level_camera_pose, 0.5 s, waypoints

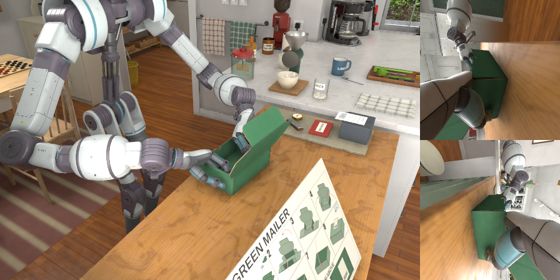R 32 685 852, 74 58 -35, 50 -12 86, 4, tips 21 45 151, 30 68 153, 6 69 153. L 170 692 1033, 58 59 -56, 65 8 76, 3, tips 14 -48 150, 30 -72 152, 6 -73 154. Base. Camera 725, -1 52 85, 100 2 0
R508671463574558465550488586004t500500500i500500500m500500500 L542673508558559444565508576003t500500500i500500500m500500500 B500500500

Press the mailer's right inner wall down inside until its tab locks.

R508678462574556463550490586000t504523491i499485494m501492497 L543675508559557443565507575000t510478491i499511496m500510495
